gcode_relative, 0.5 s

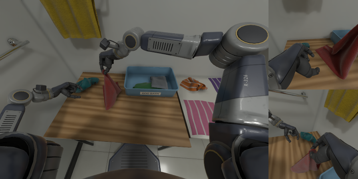R 475 162 298, -23 34 -91, 69 71 9, 0, tips 13 39 122, 16 56 124, 7 45 63, -10 43 56, -22 42 51. L 445 353 146, 9 -65 -76, -100 -6 -7, 26, tips 15 -18 124, 15 -75 125, 6 -43 74, -10 -40 66, -21 -39 60. Base. Head 0 52. Camera 108 2 615, 61 0 -79, 0 -100 0

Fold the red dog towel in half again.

T1 G91 G1 X3.0 Y12.3 Z20.4 A1.7 B-0.3 C-3.9 S0.1
T2 G91 G1 X-27.9 Y1.8 Z-14.9 A-5.4 B1.1 C4.8 S27.1
T2 M100 (index) 0.0 -0.9 0.0
